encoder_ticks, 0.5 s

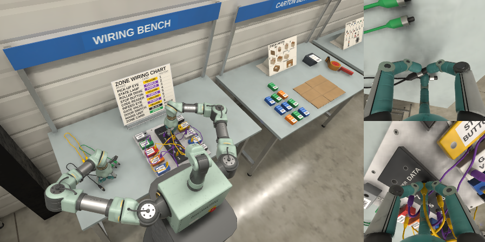R joints 85 38 -90 94 -126 106 8, 524 -197 70, -3 2 -100, -97 -24 2, 8, tips 0 -11 146, 9 6 146, -12 7 146. L joints 101 54 -119 114 -116 82 -95, 436 290 36, 0 0 -100, -65 -76 0, 13, tips 0 14 130, 13 -7 131, -13 -7 131. Torso joints 372. Base. Camera -242 334 1332, 49 -40 -77, -54 -84 9
3020,2475,1026,3112,617,3256,2142,8,0,-11,146,9,6,146,-12,7,146,3193,2662,695,3349,726,2976,973,13,0,14,130,13,-7,131,-13,-7,131,372,0,0,2048

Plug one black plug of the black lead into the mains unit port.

3027,2476,1025,3119,619,3264,2143,0,0,5,137,-13,-8,131,10,-5,132,3194,2664,695,3354,723,2976,975,0,0,10,127,-2,-3,121,1,-4,121,372,0,0,2048
